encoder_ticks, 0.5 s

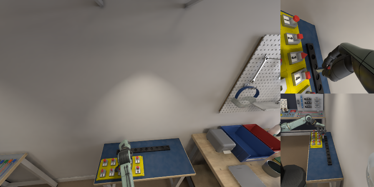R joints -11 -6 116 -8 -65 -30, 557 56 92, 26 -38 -89, 85 53 1, 4, tips 20 44 149, 31 65 150, 9 69 150, -13 52 67. Torso joints 788. Base. Head -5 31. Camera 120 -7 921, 85 -7 -52, -8 -100 0
1920,1981,3364,1958,1310,1710,4,20,44,149,31,65,150,9,69,150,-13,52,67,788,0,0,2048,1996,2406

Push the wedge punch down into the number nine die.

2045,1953,3425,2246,1241,1362,0,19,54,146,30,62,149,8,62,147,-13,52,67,788,0,0,2048,1996,2406
